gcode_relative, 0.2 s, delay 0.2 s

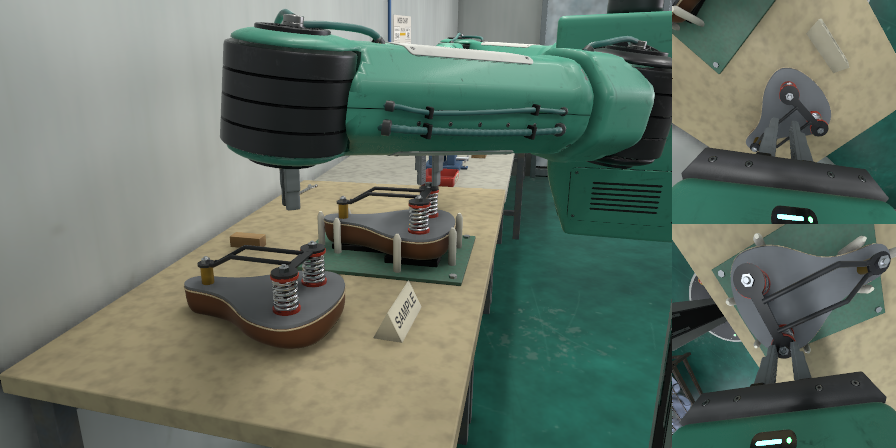R 374 -116 145, 0 0 -100, 98 -19 0, 20. L 501 229 187, 0 0 -100, -63 78 0, 17. Base. Camera 118 969 414, 37 -88 -31, -93 -38 -3

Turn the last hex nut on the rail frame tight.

T1 G91 G1 X0.0 Y0.3 Z0.3 A0.0 B0.0 C23.9 S20.0
